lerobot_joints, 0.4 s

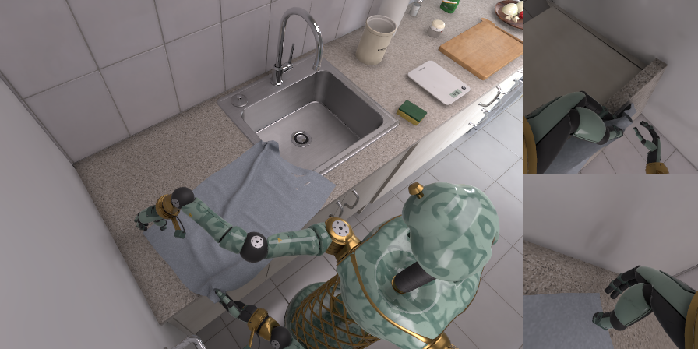R joints 104 17 -95 57 -75 66 140, 452 -529 963, 5 -3 -100, 79 -61 6, 35, tips 13 16 105, 18 63 105, 3 63 105. L joints 62 -10 95 71 24 10 37, 399 -273 933, 25 -84 49, -14 47 87, 0, tips 13 -33 105, 18 -42 105, 4 -36 104. Torso joints 609. Camera 453 -81 1867, -35 -39 -85, -80 60 5
{"right_j1.pos": 104.2, "right_j2.pos": 16.5, "right_j3.pos": -95.5, "right_j4.pos": 56.8, "right_j5.pos": -75.0, "right_j6.pos": 66.1, "right_j7.pos": 139.6, "right_grip.pos": 44, "right_thumb_x.pos": 12.8, "right_thumb_y.pos": 15.6, "right_thumb_z.pos": 104.6, "right_index_x.pos": 17.6, "right_index_y.pos": 63.2, "right_index_z.pos": 105.2, "right_middle_x.pos": 3.4, "right_middle_y.pos": 63.5, "right_middle_z.pos": 105.4, "left_j1.pos": 62.1, "left_j2.pos": -9.9, "left_j3.pos": 95.4, "left_j4.pos": 71.0, "left_j5.pos": 24.1, "left_j6.pos": 9.7, "left_j7.pos": 36.7, "left_grip.pos": 0, "left_thumb_x.pos": 13.1, "left_thumb_y.pos": -32.9, "left_thumb_z.pos": 104.7, "left_index_x.pos": 18.2, "left_index_y.pos": -41.7, "left_index_z.pos": 105.4, "left_middle_x.pos": 3.6, "left_middle_y.pos": -35.7, "left_middle_z.pos": 104.1, "t1.pos": 609.2}

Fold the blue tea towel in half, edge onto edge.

{"right_j1.pos": 99.8, "right_j2.pos": 19.0, "right_j3.pos": -92.3, "right_j4.pos": 52.5, "right_j5.pos": -73.8, "right_j6.pos": 62.8, "right_j7.pos": 141.2, "right_grip.pos": 43, "right_thumb_x.pos": 12.9, "right_thumb_y.pos": 14.9, "right_thumb_z.pos": 105.1, "right_index_x.pos": 17.4, "right_index_y.pos": 63.1, "right_index_z.pos": 105.1, "right_middle_x.pos": 3.7, "right_middle_y.pos": 63.9, "right_middle_z.pos": 105.1, "left_j1.pos": 62.0, "left_j2.pos": -9.8, "left_j3.pos": 95.5, "left_j4.pos": 71.1, "left_j5.pos": 24.1, "left_j6.pos": 9.6, "left_j7.pos": 36.7, "left_grip.pos": 0, "left_thumb_x.pos": 18.1, "left_thumb_y.pos": -70.2, "left_thumb_z.pos": 81.2, "left_index_x.pos": 14.1, "left_index_y.pos": -16.0, "left_index_z.pos": 89.4, "left_middle_x.pos": 4.8, "left_middle_y.pos": -25.9, "left_middle_z.pos": 97.0, "t1.pos": 609.2}
